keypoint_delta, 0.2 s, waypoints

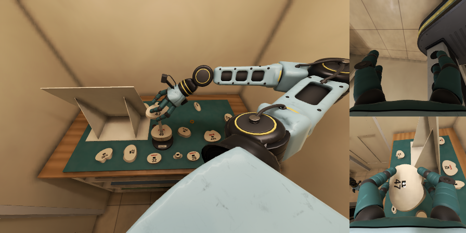R -76 353 337, -78 61 -9, -4 10 99, 40, tips 19 -30 130, 19 27 130, -19 46 131, -19 -48 131. L -110 974 -374, 39 90 -20, 8 19 98, 112, tips 19 66 131, 19 -66 131, -19 -66 131, -19 66 131. Base. Head -46 50. Camera 1479, 0 77 64, 100 0 0

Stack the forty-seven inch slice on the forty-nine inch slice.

R500522500500502505501501496t500499500i500500500m500488500r500512500 B500500500
